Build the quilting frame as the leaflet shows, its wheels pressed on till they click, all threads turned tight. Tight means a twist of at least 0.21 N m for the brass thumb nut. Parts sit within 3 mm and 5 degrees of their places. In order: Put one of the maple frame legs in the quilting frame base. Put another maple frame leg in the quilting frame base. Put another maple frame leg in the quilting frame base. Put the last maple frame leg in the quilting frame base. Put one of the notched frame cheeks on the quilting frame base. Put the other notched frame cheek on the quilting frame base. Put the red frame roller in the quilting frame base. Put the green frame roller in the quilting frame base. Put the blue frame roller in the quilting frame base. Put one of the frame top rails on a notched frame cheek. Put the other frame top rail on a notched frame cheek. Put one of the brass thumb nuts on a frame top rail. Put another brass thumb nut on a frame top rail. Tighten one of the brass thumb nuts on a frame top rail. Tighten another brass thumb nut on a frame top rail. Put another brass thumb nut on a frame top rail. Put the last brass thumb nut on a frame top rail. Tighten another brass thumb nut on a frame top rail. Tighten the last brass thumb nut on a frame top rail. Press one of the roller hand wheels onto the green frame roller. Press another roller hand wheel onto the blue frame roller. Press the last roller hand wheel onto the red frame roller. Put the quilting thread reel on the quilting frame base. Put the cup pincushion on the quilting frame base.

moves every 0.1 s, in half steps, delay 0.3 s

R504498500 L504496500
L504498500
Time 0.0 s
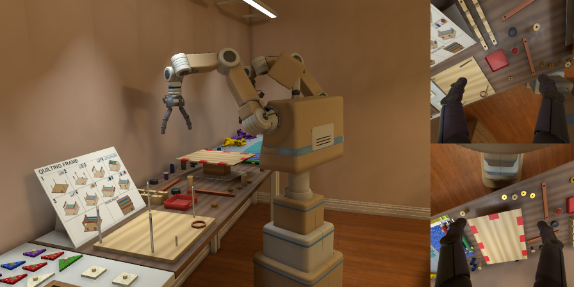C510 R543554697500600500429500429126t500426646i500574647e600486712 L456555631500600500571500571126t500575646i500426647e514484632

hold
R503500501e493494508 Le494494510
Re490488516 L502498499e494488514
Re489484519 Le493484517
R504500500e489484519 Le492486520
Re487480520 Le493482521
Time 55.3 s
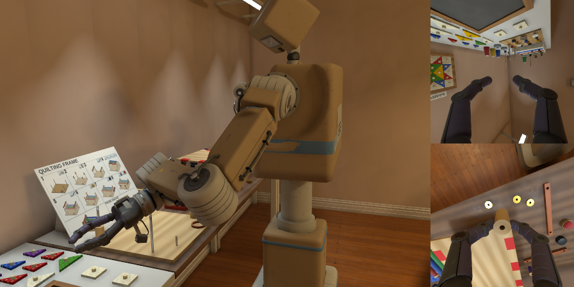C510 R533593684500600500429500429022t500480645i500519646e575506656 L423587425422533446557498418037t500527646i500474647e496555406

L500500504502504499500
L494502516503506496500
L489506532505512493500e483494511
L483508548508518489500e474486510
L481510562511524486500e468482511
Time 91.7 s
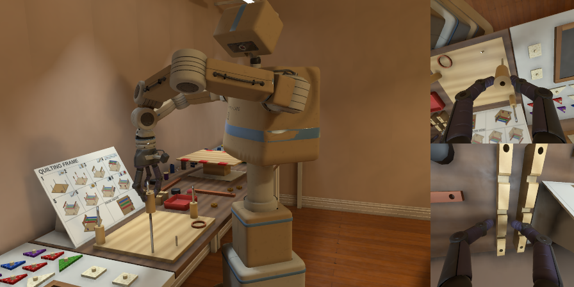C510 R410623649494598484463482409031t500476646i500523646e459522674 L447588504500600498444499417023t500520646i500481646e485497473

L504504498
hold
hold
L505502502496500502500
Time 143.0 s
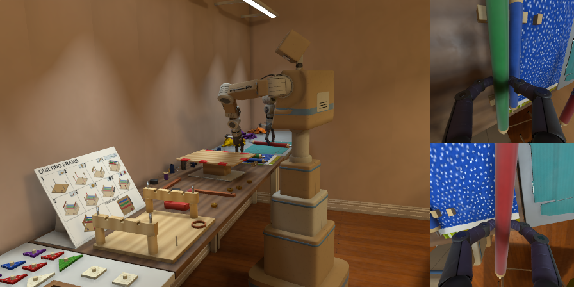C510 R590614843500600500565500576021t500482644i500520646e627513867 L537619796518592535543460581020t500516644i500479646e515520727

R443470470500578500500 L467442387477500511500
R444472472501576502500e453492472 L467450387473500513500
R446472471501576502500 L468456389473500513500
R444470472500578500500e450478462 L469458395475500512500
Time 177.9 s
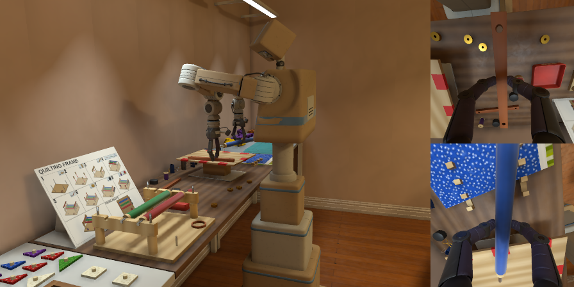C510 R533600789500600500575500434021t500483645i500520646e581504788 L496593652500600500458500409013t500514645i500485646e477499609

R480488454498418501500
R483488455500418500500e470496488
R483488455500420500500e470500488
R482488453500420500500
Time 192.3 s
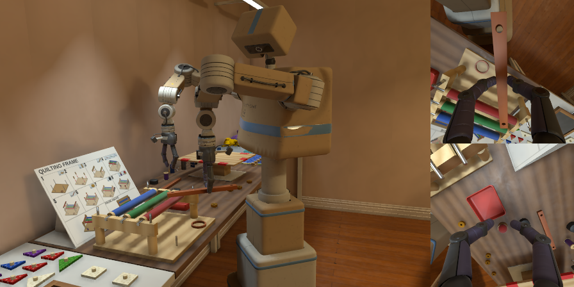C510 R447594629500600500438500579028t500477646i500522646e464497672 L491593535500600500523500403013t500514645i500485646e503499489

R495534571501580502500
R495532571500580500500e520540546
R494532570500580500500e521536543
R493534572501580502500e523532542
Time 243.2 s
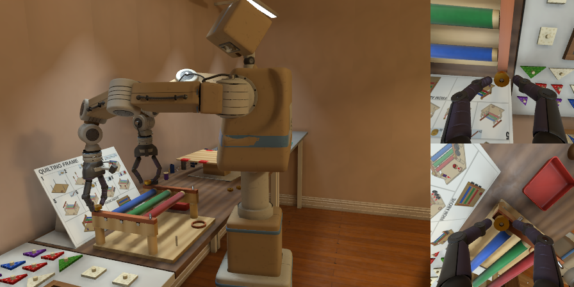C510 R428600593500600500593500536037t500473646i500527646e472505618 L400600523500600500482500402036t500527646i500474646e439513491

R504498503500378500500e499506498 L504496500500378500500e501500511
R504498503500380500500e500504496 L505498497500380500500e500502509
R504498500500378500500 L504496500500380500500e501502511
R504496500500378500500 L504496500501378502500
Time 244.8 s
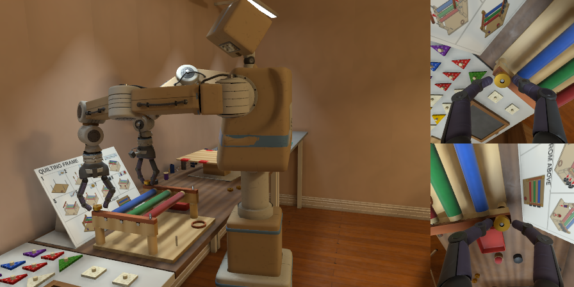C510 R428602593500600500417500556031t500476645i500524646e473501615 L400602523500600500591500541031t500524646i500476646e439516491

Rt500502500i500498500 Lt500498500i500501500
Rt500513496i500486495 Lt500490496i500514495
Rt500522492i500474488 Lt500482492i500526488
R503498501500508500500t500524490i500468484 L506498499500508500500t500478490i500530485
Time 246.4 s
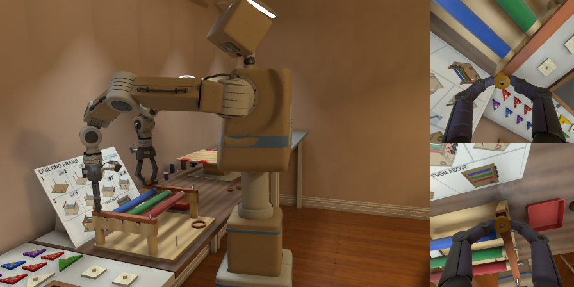C510 R428602593500600500569500572021t500481645i500518646e472511619 L400602523500600500525500403021t500519645i500481646e440509492

R504496503500624500500e499498494 L504496500498624501500e500508509
R504496503501620502500e497500495 L505494502500620500500
R504496503501620502500e499502494 L504494500500620500500e503502505
R504496503500622500500e501504493 L505494502500624500500e500506509
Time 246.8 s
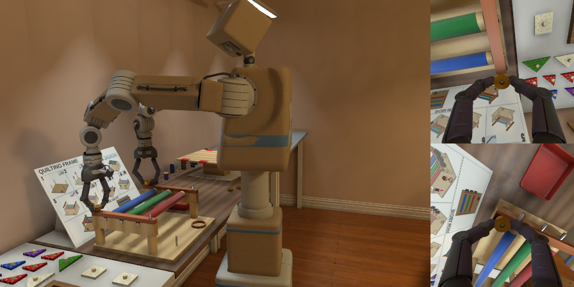C510 R428602593500600500600500492021t500481645i500519646e471513619 L400602523500600500441500419021t500519645i500481646e440508492

R504496503500622500500e500502491 L505494502500622500500e500510509
R504496503500620500500e500502491 L507494501500620500500e501506506
R504496503500622500500e500502491 L506494499500622500500
R504496503500622500500e501502493 L506494499500620500500e501502511
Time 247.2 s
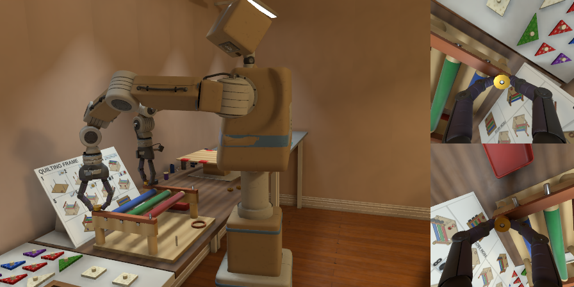C510 R428602593500600500559500419021t500481645i500519646e471513619 L400602523500600500400500492021t500519645i500481646e440508492

R504496503501624502500e497502493 L506494499498624501500e500506509
R504496503501622502500e500504496 L506494499500622500500e500508509
R504496503500624500500e501504493 L506494499500624500500e500504509
R504496503498622501500e502502495 L506494499500622500500e502504504
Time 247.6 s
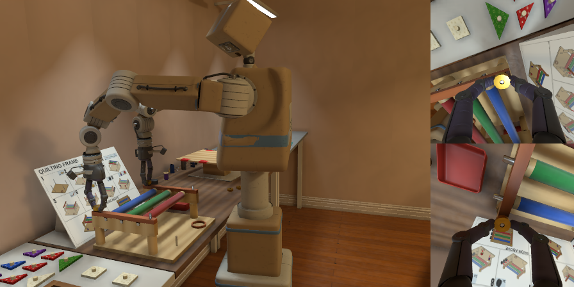C510 R428602593500600500477500403021t500481645i500519646e471513619 L400602523500600500429500571021t500519645i500481646e440508492

R504496503500622500500e500502491 L506494499500622500500
R504496503500622500500e498502492 L506494499500620500500
R504496503501622502500 L506494499500622500500
R503494501501614502500t500517493i500475489 L505494497500614500500t500483493i500525489
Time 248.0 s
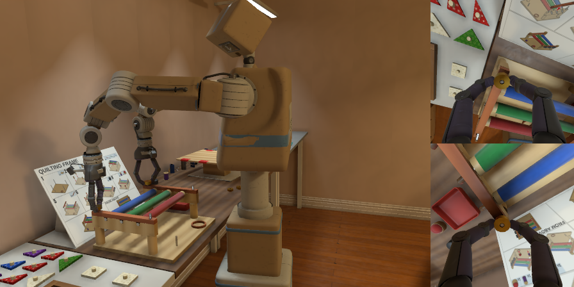C510 R428602593500600500410500455021t500481645i500518646e471513619 L400602524500600500509500600021t500519645i500481646e440509492

R504496503500572500500t500506498i500491497 L504494498500572500500t500494498i500509497
R504496503500528500500t500499500i500501500 L504494498500528500500t500501500i500499500
Rt500497500i500503500 Lt500503500i500497500
R504496500t500496500i500505500 Lt500504500i500495500
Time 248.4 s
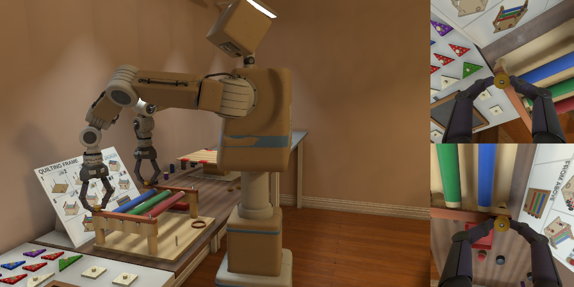C510 R428602593500600500406500535022t500480646i500518646e471515619 L400602524500600500579500562022t500519645i500480646e440505493

Rt500495499i500507500
Rt500496500 Li500498500
Rt500498500 Lt500503500i500499500
R505496502498496501500 L504496500500496500500i500499500
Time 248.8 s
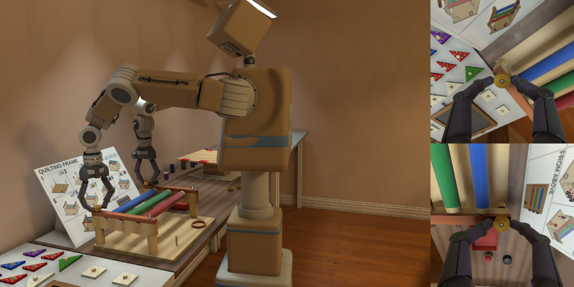C510 R428602593500600500408500540029t500476646i500522646e471516619 L400602523500600500582500557030t500523646i500477646e440504493

R505490502498478501500 L504490500500478500500
R505486502500452500500 L504484500500452500500t500501500
R504488500500418500500e497476490 L504488500498418501500
R504494500500394500500 L504494500498394501500
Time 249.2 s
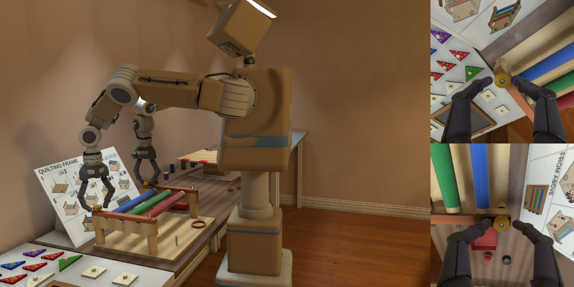C510 R428602593500600500407500538037t500473646i500526646e471516619 L400602523500600500580500559034t500526646i500475646e440504493

R505496502500382500500 L504496500500382500500
R505496502500380500500 L504498500501380502500
R504496500500376500500 L504498498500376500500
R504498500500378500500 L504498500500378500500
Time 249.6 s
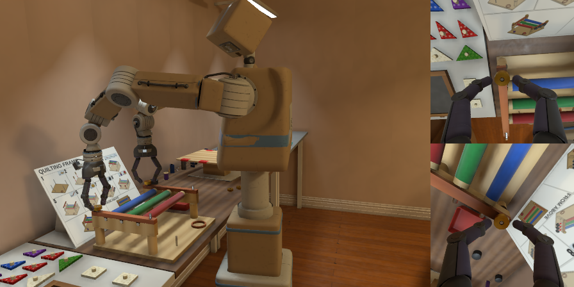C510 R428600593500600500403500477037t500473646i500527646e472511619 L400600523500600500531500595035t500527646i500474646e440505492

R505498502500380500500 L504496500500380500500
R505498502500378500500e498496496 L506496499498378501500
R504496503500378500500 L506498499500378500500e502508508
R503498501500380500500e498502496 L504498500500380500500
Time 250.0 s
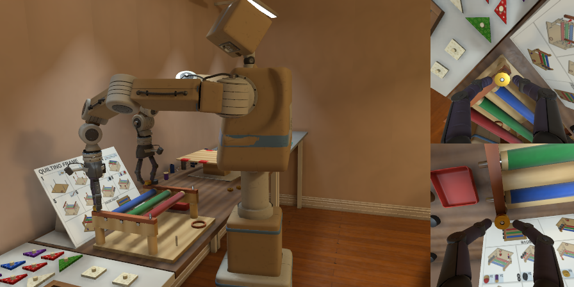C510 R428601593500600500457500410037t500473646i500527646e472507618 L400600524500600500445500584036t500527646i500474646e439510491

R503496501498380501500e499508498 L504496500500380500500e498502510
R505498502500376500500e500510500 L506498499500376500500e504498509
R504496503500376500500e499504494 L504494500500376500500
R504498500500376500500e499506494 L506496499500376500500e500504509
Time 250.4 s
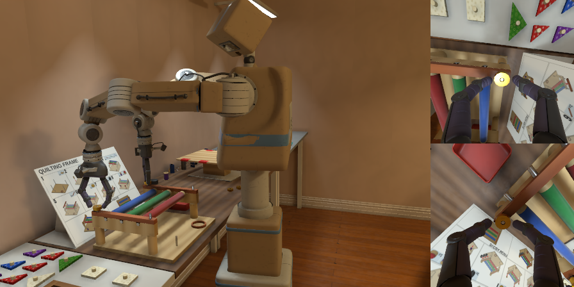C510 R428600593500600500541500409037t500473646i500527646e472505617 L400601523500600500401500512036t500527646i500474646e439512491

R504498500500378500500e500506496 L506498499500378500500e501502511
R504498500500378500500e500504496 L504496500500378500500e502500513
R503498501500380500500e500502496 L504496500500378500500e500502513
R503496501500378500500e498502496 L504496500500378500500
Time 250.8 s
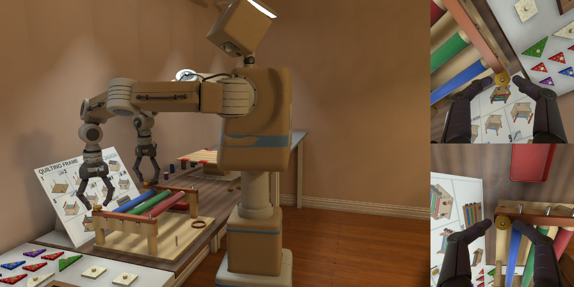C510 R428600593500600500597500475037t500473646i500527646e472506618 L400600523500600500428500431036t500527646i500474646e439512491

R505496502500376500500e499504498 L504496500500378500500e501504511
R505496502500374500500e499504498 L506498499500376500500e500502509
R504498500500378500500e499506498 L506498499500378500500e504500509
R503498501498376501500e498506496 L506498499500374500500e501504506
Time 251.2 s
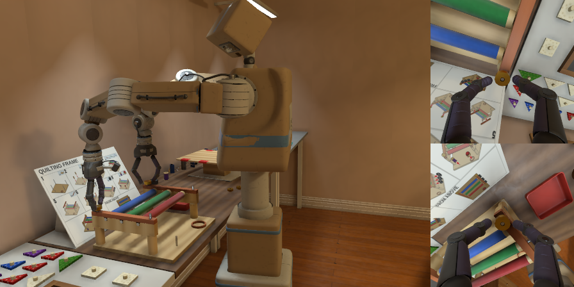C510 R428600593500600500581500558037t500473646i500527646e472505617 L400600524500600500507500400036t500527646i500474646e439512491

R503498501500376500500e500504496 L504496500501376502500e503504505
R504498503500384500500e499502494 L504496500499384503500
R504498500500426500500 L504498498500426500500
L506498499500470500500
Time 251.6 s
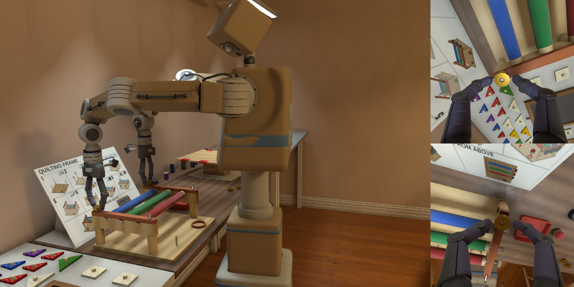C510 R428600593500600500507500600037t500473646i500527646e472506618 L400600523500600500581500442036t500527646i500474646e439512491

hold
R505496502500500500500 L504496500
hold
hold
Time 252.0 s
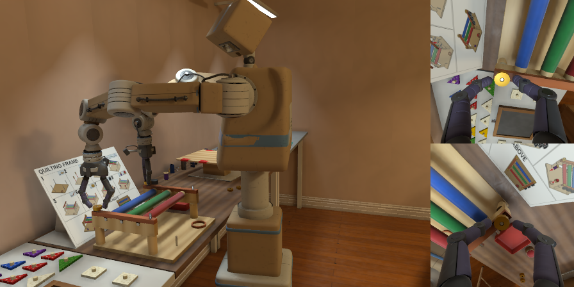C510 R428600593500600500464500593037t500473646i500527646e472505617 L400600523500600500599500483036t500527646i500474646e439514491

R504504503 L504504500
R505510502t500505499i500493499 L504510500t500495499i500507499
R504508500t500504500i500496500 Lt500496500i500504500
Rt500504501i500496501 Lt500496500
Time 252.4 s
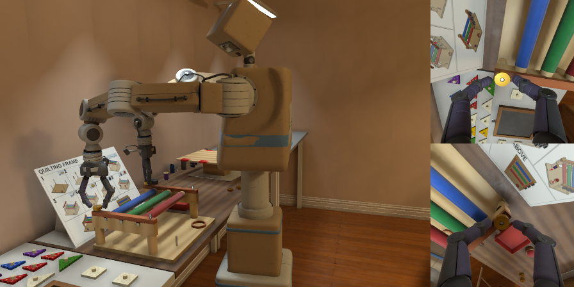C510 R428600593500600500464500593037t500473646i500527646e472505617 L400600523500600500598500483036t500527646i500474646e439513491

Rt500503501i500497501 Lt500496501i500503501
Rt500504500i500496500 Li500503501
Rt500506498i500492498 Lt500495498i500507498
R504498503t500514495i500481493 Lt500487494i500520492
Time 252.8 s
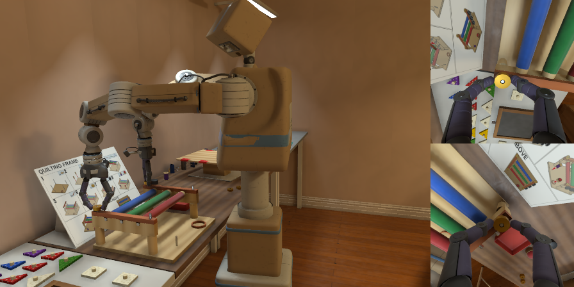C510 R428602593500600500464500593029t500477646i500522646e472506617 L400602524500600500598500482028t500523646i500478646e439515491

Rt500522490i500470485 Lt500479490i500531485
R504498503501508502500t500523490i500469484 L506498499500508500500t500478490i500531484
R504496503501548502500t500524489i500468484 L506496499500548500500t500477490i500532484
R504496503498592501500 L504496500500594500500e503482510
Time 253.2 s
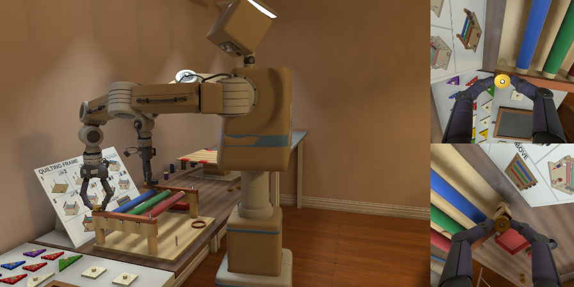C510 R428602593500600500464500593022t500479646i500519646e472506617 L400602523500600500598500482023t500520645i500481646e439515491

R504496503498618501500 L504496500500618500500
R503496501500624500500 L504496500500622500500
R503496501500622500500 L504496500500620500500
R503496501500622500500 L504496500500622500500
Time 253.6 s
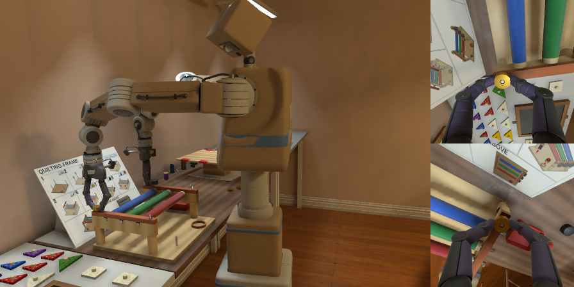C510 R428602593500600500507500600021t500480645i500518645e472508618 L400602523500600500581500442021t500520645i500481646e439513491

R504496503500620500500e499512494 L504496500498622501500e503498510
R504496503500622500500 L504496500498622501500e500506509
R504496503500624500500e497502495 L504496500500624500500
R504496503500622500500e499498494 L504496500500620500500e502504508
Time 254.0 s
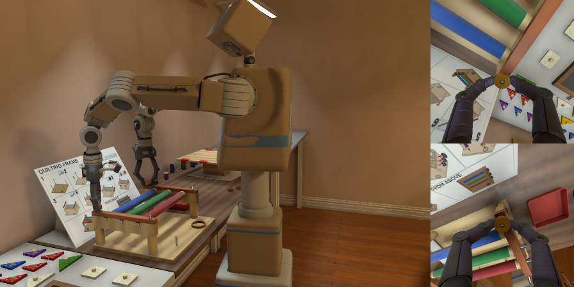C510 R428602593500600500581500559021t500481645i500518646e471513619 L400602523500600500509500400021t500519645i500481646e440508492

R504496503500622500500e500498491 L504494500498622501500e503508505
R504496503500624500500e501498493 L504496500498624501500e501510506
R504496503501624502500e500500496 L504496500500624500500e502506508
R504496503501622502500e500500496 L504494500500622500500e502504508
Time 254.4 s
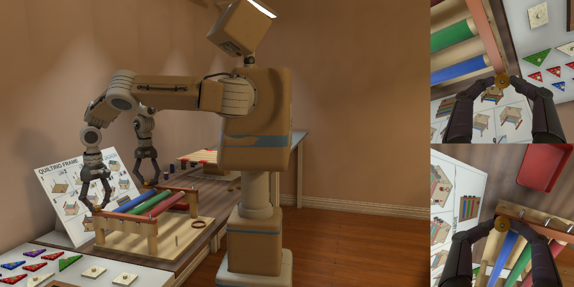C510 R428602593500600500597500476021t500481645i500519646e471514619 L400602523500600500429500429021t500519645i500481646e440508492

R504496503500622500500e503502492 L504494500500624500500
R504496503500622500500e500502491 L504496500498622501500e502500513
R504496503500620500500 L504494500498620501500e500508509
R504496503500624500500e499504494 L504494500500624500500e500510509
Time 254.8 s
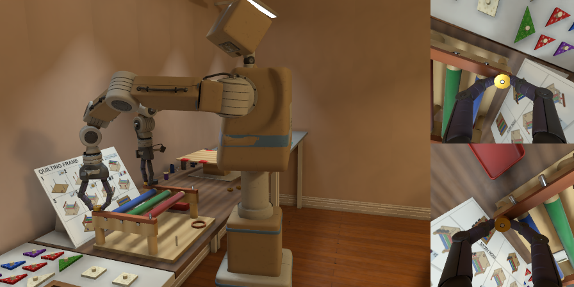C510 R428602593500600500542500409021t500481645i500519646e471513619 L400602523500600500401500511021t500520645i500481646e440509492

R504496503500624500500e499498494 L504496500500624500500e500506509
R504494503500622500500e499498494 L504496500500622500500e500502509
R504496503500622500500e499502494 L504494500500624500500e500502509
R504496503500624500500e499502494 L504494500500624500500e499504507
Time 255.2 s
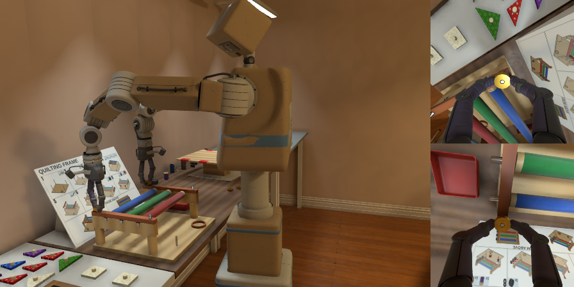C510 R428602593500600500458500409021t500481645i500519646e471514619 L400602523500600500444500583021t500520645i500481646e440509492

R504494503501624502500 L504494500500624500500
R504494503501622502500e497510495 L504494500500620500500
R504496503500620500500 L504494500500620500500
R504496503500614500500t500517493i500475489 L504494500500616500500t500483494i500525489
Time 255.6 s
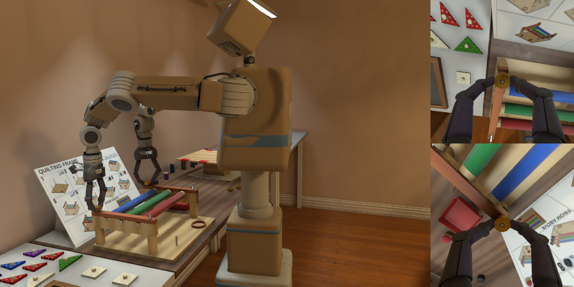C510 R428602593500600500403500475021t500481645i500519646e471513619 L400602523500600500529500596021t500520645i500481646e440509492

R504494503500572500500t500506498i500491497 L504494500500572500500t500494498i500509497
R504494503500530500500t500499500i500501500 L504494500500530500500t500501500i500499500
Rt500497500i500503500 Lt500503500i500497500
R505496502t500496499i500505500 Lt500504500i500496500
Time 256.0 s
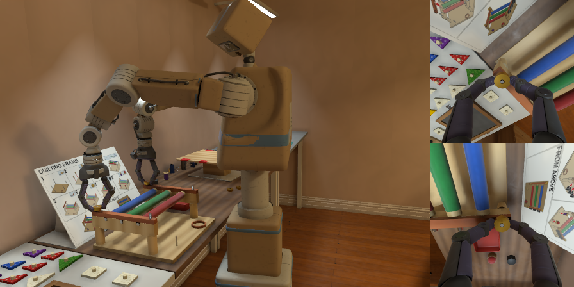C510 R428602593500600500415500553021t500480645i500518646e472516619 L400602523500600500590500544022t500520645i500481646e440504494

Rt500495500i500507500
hold
Rt500498500 Lt500501500i500497500
R504496500500496500500 L504496500500496500500t500502500
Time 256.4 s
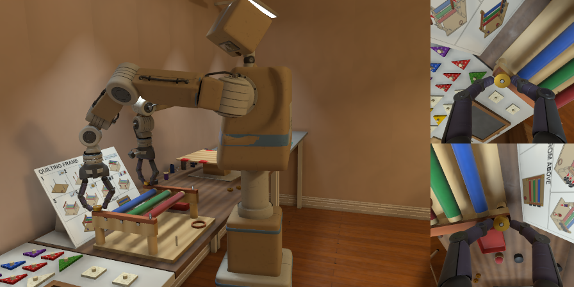C510 R428602593500600500418500558029t500476645i500522646e472517619 L400602523500600500592500539029t500524646i500478646e441503494

R504490500500478500500 L504490500500476500500
R504486500498452501500 L504486498500452500500
R507488501498420501500 L504488498500420500500
R507494501500394500500 L504494500500394500500
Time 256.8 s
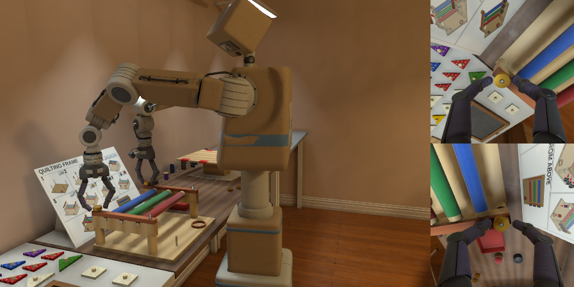C510 R428602593500600500417500555037t500473645i500527646e472517619 L400602524500600500591500542034t500526646i500475646e441503494

R504496500501382502500e499476494 L503496501501382502500
R504496500500378500500 L504498500500378500500
R505496502500380500500 L504496500500380500500
R505498502500382500500 L504498500500382500500
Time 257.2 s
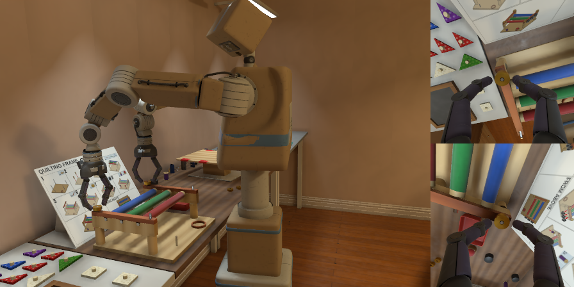C510 R428600593500600500400500497037t500473645i500527646e471514620 L400600524500600500550500587036t500527646i500474646e440505492

R505498502500378500500 L506498499498378501500
R504496503500380500500 L506496499498380501500
R503496501500380500500 L504496500500380500500e503510510
R504498500500378500500e500496491 L504496500500378500500
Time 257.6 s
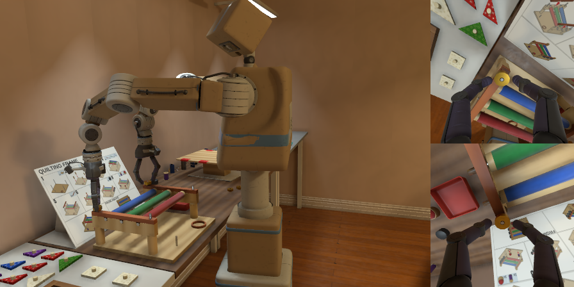C510 R428601593500600500438500422037t500473645i500527646e472509619 L399600523500600500466500594036t500527646i500474646e439510491

R504496500500378500500e499506498 L504496500500378500500e502504513
R505498502500382500500 L506498499500382500500
R504498503500378500500e500504496 L506498499500378500500e500500509
R504498503500378500500e498506496 L506498499500378500500e502498508
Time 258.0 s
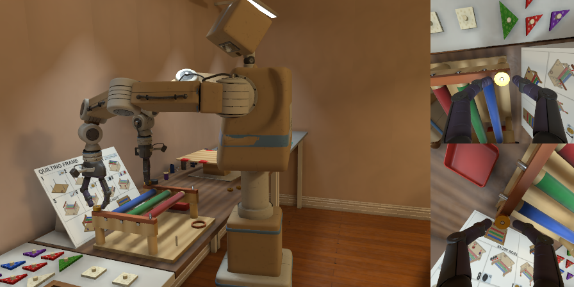C510 R428600593500600500519500402037t500473645i500527646e472505617 L399600523500600500406500535036t500527646i500474646e439512491

R505498502500382500500e499506498 L504496500500380500500e501498511
R504496500500380500500e498504496 L504496500500380500500
R504496500500380500500e498506496 L504496500500380500500e503506510
R504498500500380500500e498506496 L506498499500380500500e502502508
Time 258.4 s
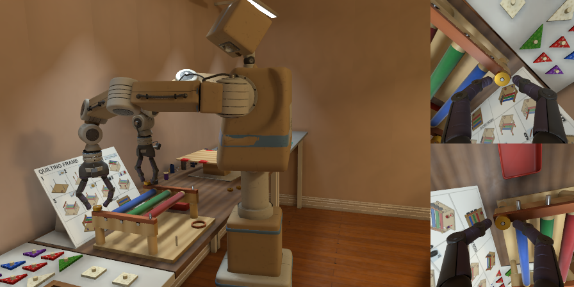C510 R428601593500600500588500452037t500473645i500527646e472505618 L400600523500600500413500450036t500527646i500474646e439512491

R503498501500378500500e500504496 L506496499500378500500e504500509
R503498501500378500500e500504496 L504496498500378500500e501502511
R503496501500380500500e498502496 L504496500500380500500
R505496502500380500500e496504497 L504496500498380501500e501504511
